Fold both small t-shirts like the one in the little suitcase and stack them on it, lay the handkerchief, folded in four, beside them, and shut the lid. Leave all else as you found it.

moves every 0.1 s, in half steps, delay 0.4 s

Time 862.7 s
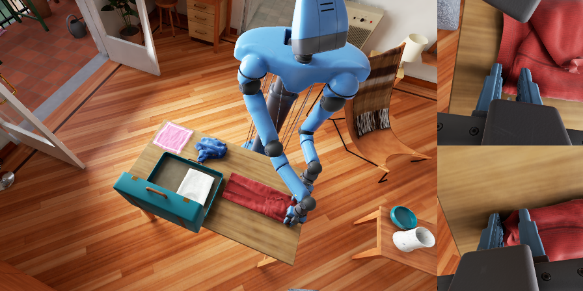C558 R611827325483597481409491540023e585759407 L627825357467575443410493543022e656800468

R492504504500500500494 L493502502500500500494
R489506504 L492502504
R490504502 L492504504
R493504502
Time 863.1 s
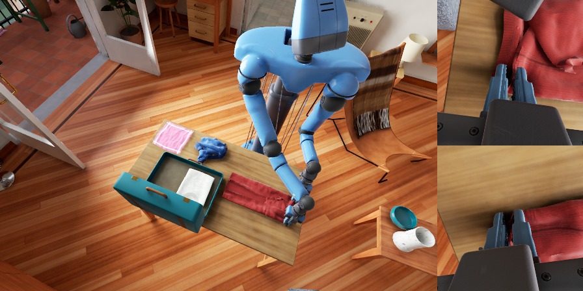C558 R610827326483597481409492540012e583761408 L625825358467575443410494543012e657800468

L497502500501500498490
hold
hold
R496488502495498496500 L499486502503502503500
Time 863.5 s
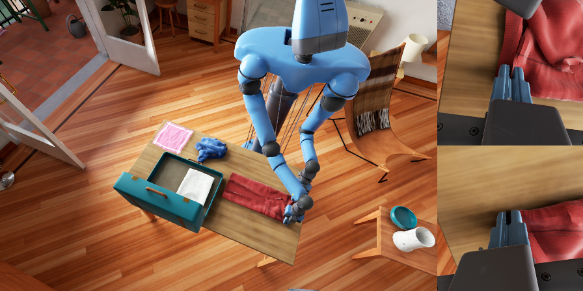C558 R608826327484597481409492540005e582763409 L624825359467575442410494543005e657800469

R494470500492498491500 L497468503505504504500
R493460502490496487500 L494460500503506505500
R492456504489496485500 L493458502503506505500
R489456504489496485500 L490456505503506505500
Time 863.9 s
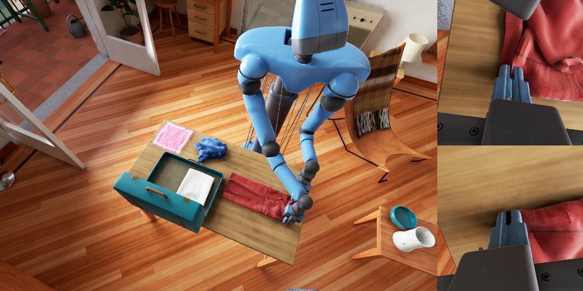C558 R608826327484597481409492540005e582764409 L624825359467575442410494543003e657800469

R488454505489494485500 L486454507503506505500
R482454509489494485500 L481454507505504504500
R477454509490494487500 L475452511505504504500
R473452511490494487500 L471454512503506505500
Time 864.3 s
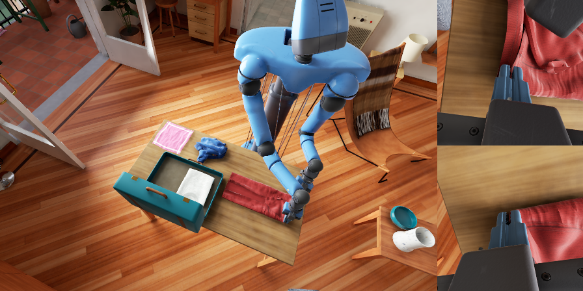C558 R607819327493596474407504537004e577772415 L623817359462575446412489546003e656801465

R468452513489494485500 L466454513503506505500
R463456516490494487500 L460454516503506505500
R459458518492496488500 L456456518505506507500
R455460519493496486500 L452460520506506505500
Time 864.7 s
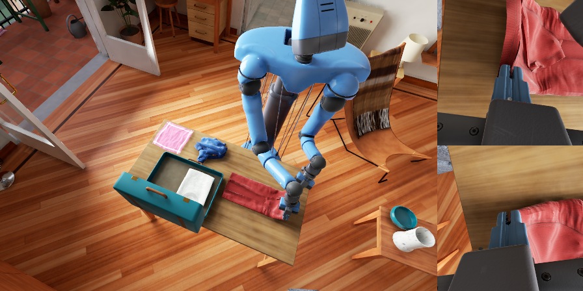C558 R603808329505594466407517532004e572779419 L619807361458575450414485549003e656801459

R452462520493494486500 L447462523505504504500
R445466522493494489500 L442464525503504505500
R441470523493496489500 L438468527503506505500
R440474525496496489500 L434474528505506504500
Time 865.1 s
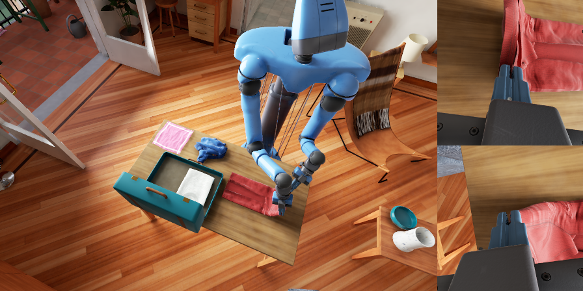C558 R595798332516590459408529527004e565784424 L610797364453575454417480552003e654802453

R437480525498496490500 L431480529505504504500
R434486525498498493500 L431486529505504504500
R433492527498498493500 L430490530505504504500
R434496528500498494500 L429496532505502504500
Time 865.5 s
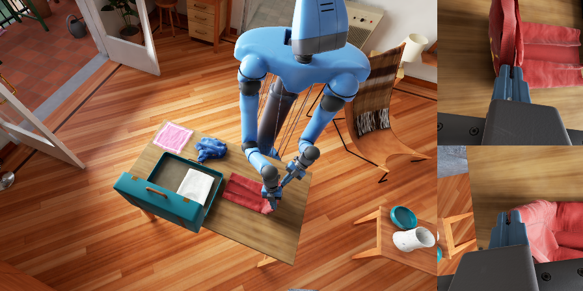C558 R583790337526585455410539521004e557788427 L597789370449575457420476554003e652801446

R434502528501498496500 L429502532503502503500
R434508528501498496500 L430508530503504503500
R436514527504500495500 L431512529
R437520525505500497500 L434518528504502501500
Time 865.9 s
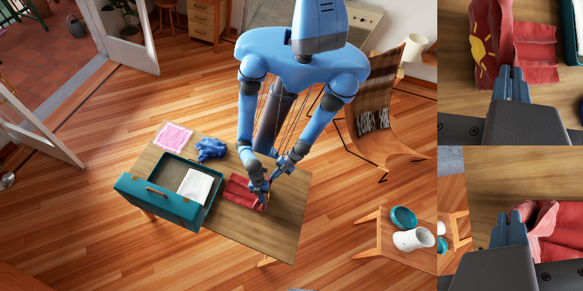C558 R568787343533582454413545518004e549790431 L582786376446575461422472555003e646801441

R441524523506500500500 L438522527
R445530522507500501500 L442528525
R449534520507502501500 L445532525503502500500
R455536519506502502500 L451534521
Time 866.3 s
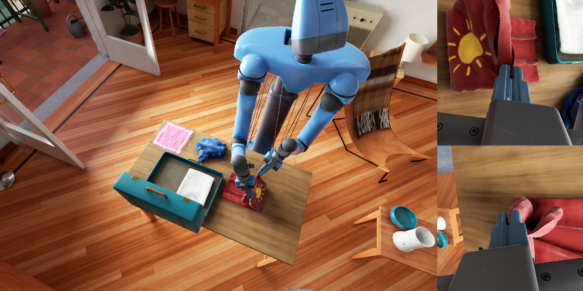C558 R553788350537582455414548518004e542792436 L566787383444575464423470556003e642800441

R459538518507502504500 L455536519503500500500
R463540516510502503500 L462540517
R467542514510502503500 L466540516503500500500
R473544511510502506500 L471542512
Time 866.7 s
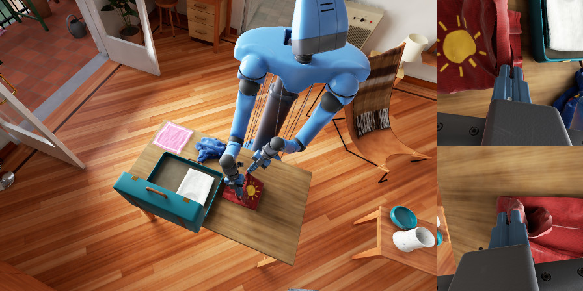C558 R541795355537583459415548521004e538794440 L553794389445576466423469556003e638800441

R477544509510502506500 L475542511503500500500
R481542507510502506500 L482542509
R485540506510502506500 L485540508501500498500
R490540505510502506500 L489538507500498497500
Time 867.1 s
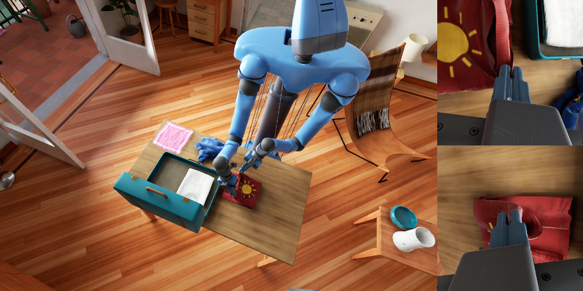C558 R532804359535587464414544525004e537795443 L544803393445577467423468555003e637800442

R492540504510502506500 L492536504501498498500
R495536503510502506500 L496536502503500497500
R497530500509500508500 L499532502
R500518500 L500518503
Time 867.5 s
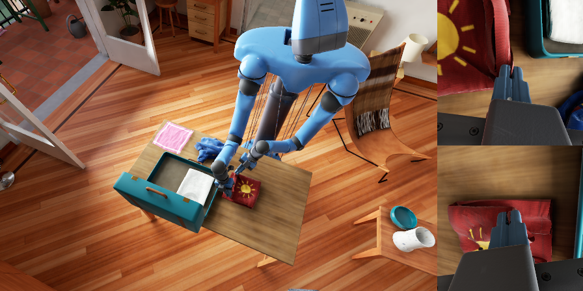C558 R528814360530591471412538529004e537795444 L539812394446578468422468554003e637800443

R500504500502500501500
R500500500
L500500500
hold
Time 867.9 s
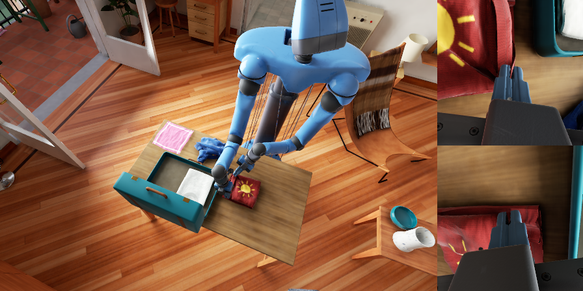C558 R527822361525594479411531533004e537795444 L538820395448579468421470554003e637800444

hold
hold
hold
hold
hold
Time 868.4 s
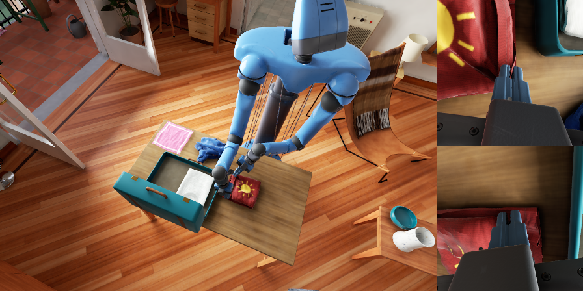C558 R527823361525595479411531533004e537795443 L538821395448579468421470554003e638800444

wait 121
R496500502502500501512 L496502502503500503513
R492502504502502504513 L492502504506502505514
R492502504 L492502504505504504500
R496502502502500504510 L495500503503504503515
R496500502502500504500 L497500500502502504500
R496500502502500504500 L496500502502502504500
R490500505500500506500 L492500504503504505500
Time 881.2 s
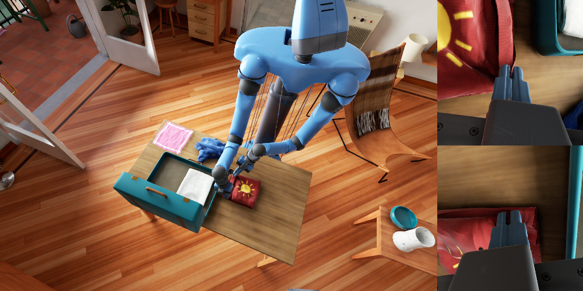C558 R526823361523595480411529534008e537795443 L537821395446579470422467553003e638800444

R485500506501500508500 L486498504505504507500
R482500506501502508500 L485498506505506507500
R484500507502502507500 L485498506504506508500
R482500509502500507500 L484498507505506510500
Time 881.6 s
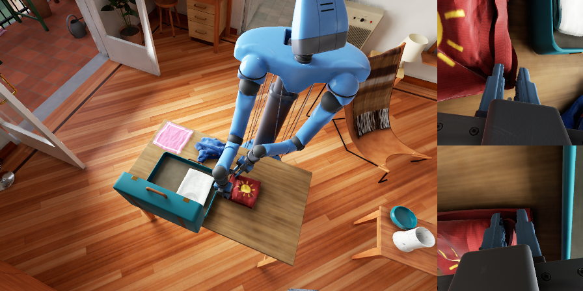C558 R525823362521596481410526534018e538795443 L536821396443578473424464555018e638800444

R484494507500500506503 L488496508505504507503
R490478505493500502500 L500482503502502504500
R496460502486498498506 L513468500500502503506
R499452502481498497500 L521460500
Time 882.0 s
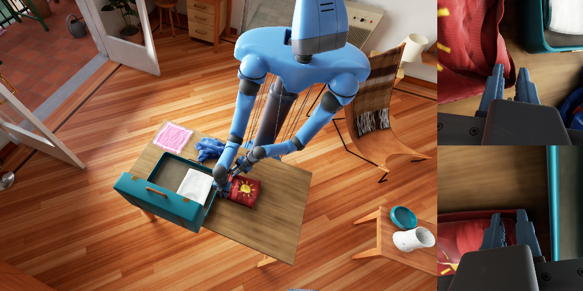C558 R521823363515597482409521535018e538795444 L533821397438575478429458556018e638800443

R499450504480498496511 L525458498498500499506
R498452512478496495500 L539458485491506492500
R497454519475496495505 L553456471483512486505
R499456523474496494500 L558454465480512483500
